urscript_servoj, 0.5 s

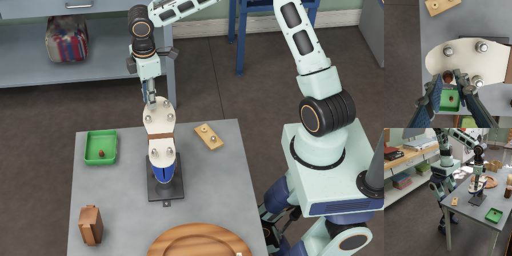R joints 69 40 59 95 -38 66 -16, 478 -238 223, 0 0 -100, -29 96 0, 25. Torso joints 381. Base. Camera 447 863 1267, -6 -68 -73, -99 10 -2
servoj([1.1958, 0.7059, 1.0314, 1.6637, -0.6583, 1.1598, -0.2874])
rq_move(208)
set_torso([0.381])
set_base([0.000, 0.000, 0.0000])

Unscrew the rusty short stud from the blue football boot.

servoj([1.0556, 0.5869, 0.7848, 1.6698, -0.4674, 1.0755, 0.6765])
set_base([0.000, 0.000, -0.0001])
